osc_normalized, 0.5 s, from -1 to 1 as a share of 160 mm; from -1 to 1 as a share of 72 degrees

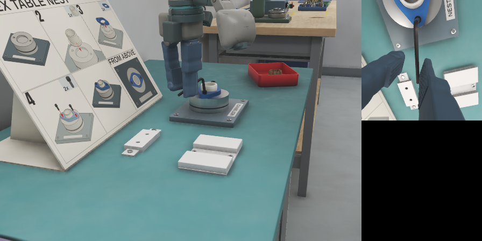R 533 277 80, -2 -1 -100, -99 12 2, 28. Camera 20 829 297, 65 -67 -35, -72 -69 -2

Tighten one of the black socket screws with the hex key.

[0.149, -0.016, 0.001, 0.003, 0.001, -0.277, 0.38]
